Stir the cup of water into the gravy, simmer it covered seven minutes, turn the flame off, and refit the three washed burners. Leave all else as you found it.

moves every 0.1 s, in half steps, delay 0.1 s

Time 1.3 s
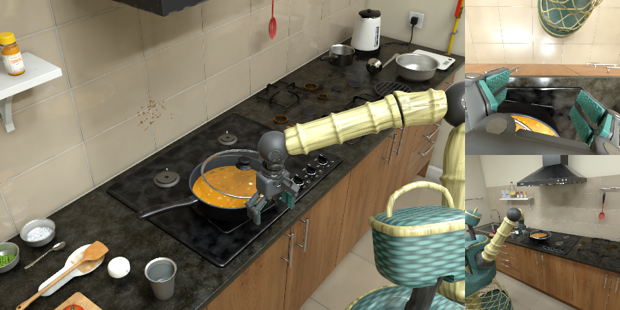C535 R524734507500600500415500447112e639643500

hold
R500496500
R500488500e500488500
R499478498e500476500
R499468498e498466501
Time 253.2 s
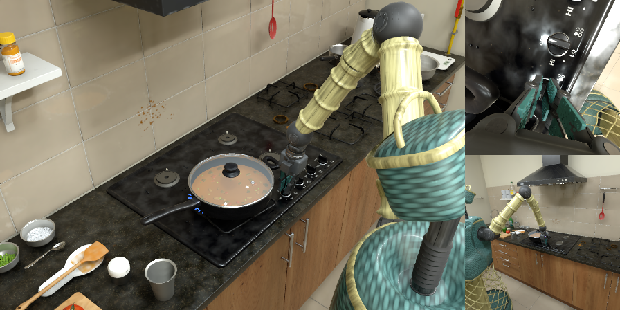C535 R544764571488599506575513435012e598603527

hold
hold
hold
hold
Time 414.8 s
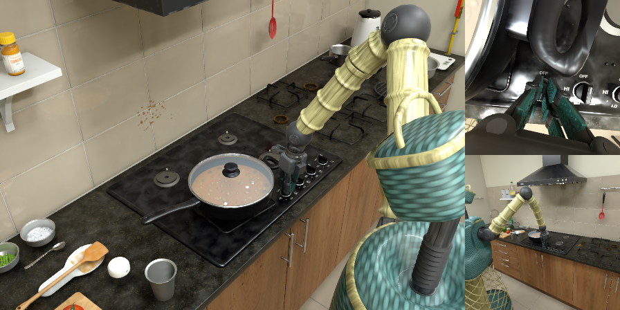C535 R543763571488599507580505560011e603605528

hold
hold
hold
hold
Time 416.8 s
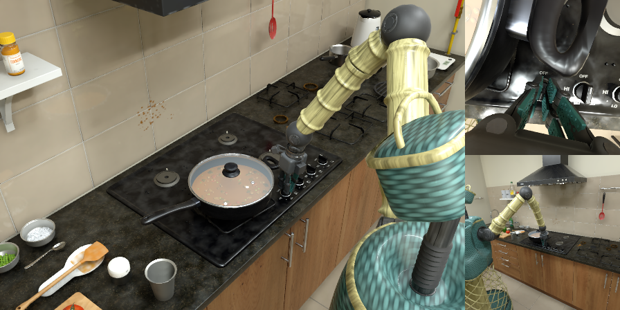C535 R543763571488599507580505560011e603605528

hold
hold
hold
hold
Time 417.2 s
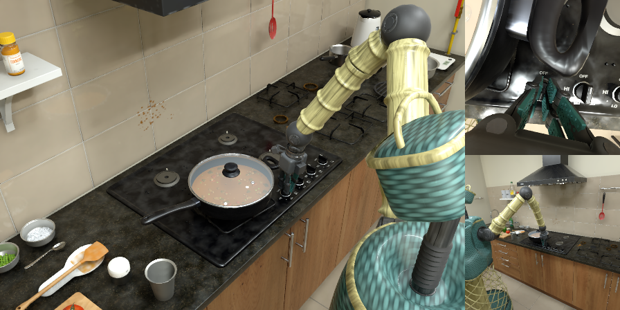C535 R543763571488599507580505560011e603605528

hold
hold
hold
hold
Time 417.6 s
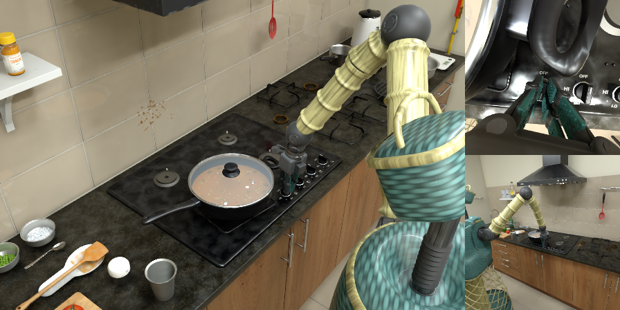C535 R543763571488599507580505560011e603605528

hold
hold
hold
hold
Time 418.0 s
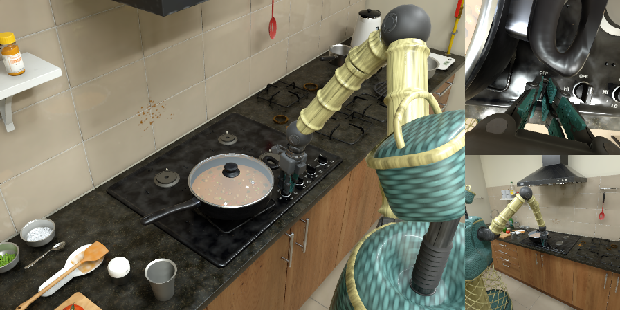C535 R543763571488599507580505560011e603605528

hold
hold
hold
hold
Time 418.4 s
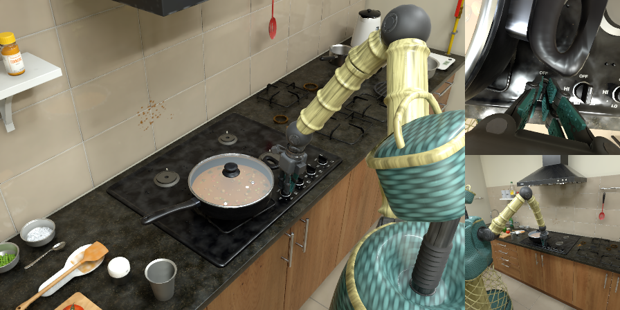C535 R543763571488599507580505560011e603605528

hold
hold
hold
hold
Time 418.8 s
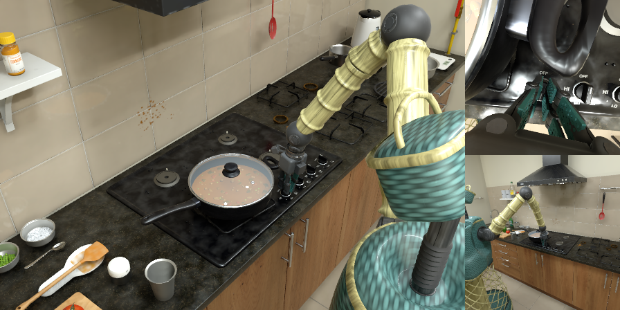C535 R543763571488599507580505560011e603605528

hold
hold
hold
hold
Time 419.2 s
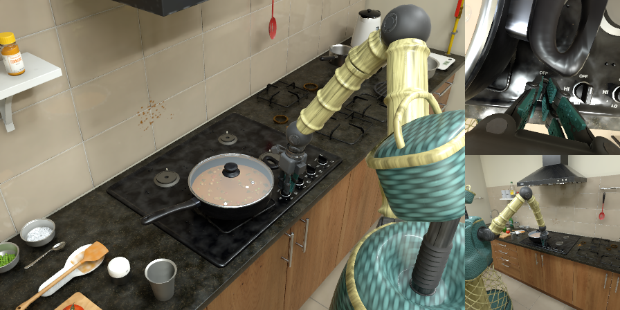C535 R543763571488599507580505560011e603605528

hold
hold
hold
hold
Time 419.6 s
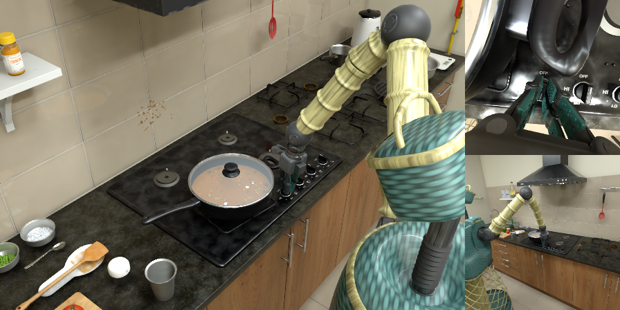C535 R543763571488599507580505560011e603605528

hold
hold
hold
hold
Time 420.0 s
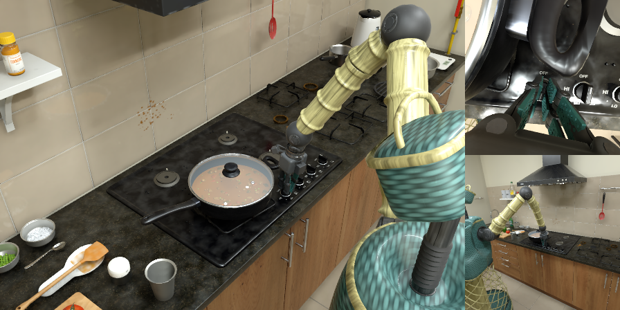C535 R543763571488599507580505560011e603605528

hold
hold
hold
hold
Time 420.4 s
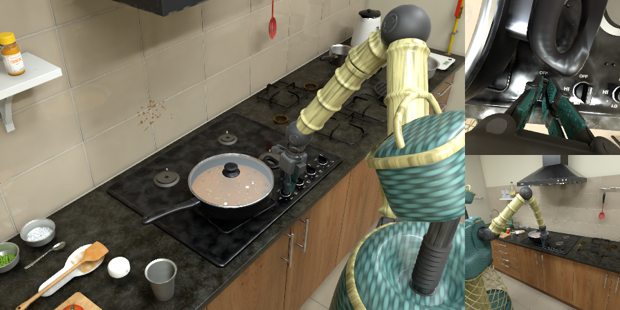C535 R543763571488599507580505560011e603605528

hold
hold
hold
hold
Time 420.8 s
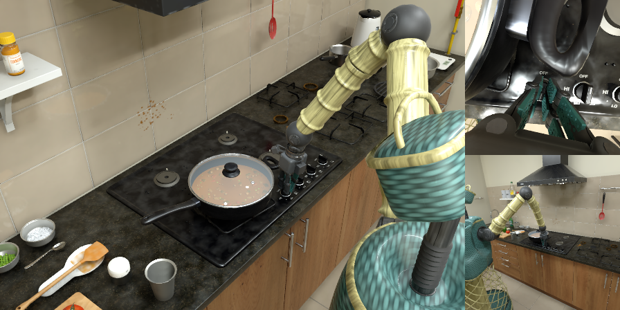C535 R543763571488599507580505560011e603605528

hold
hold
hold
hold
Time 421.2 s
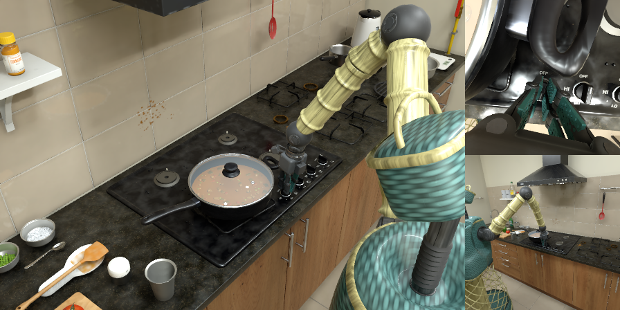C535 R543763571488599507580505560011e603605528

hold
hold
hold
hold
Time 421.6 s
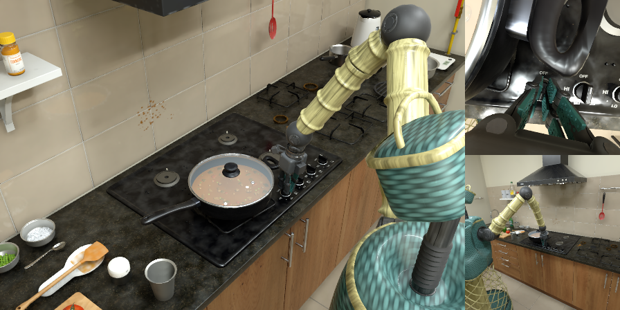C535 R543763571488599507580505560011e603605528

hold
hold
hold
hold
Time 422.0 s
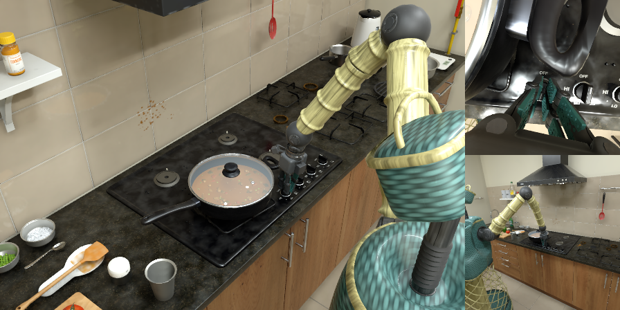C535 R543763571488599507580505560011e603605528

hold
hold
hold
hold
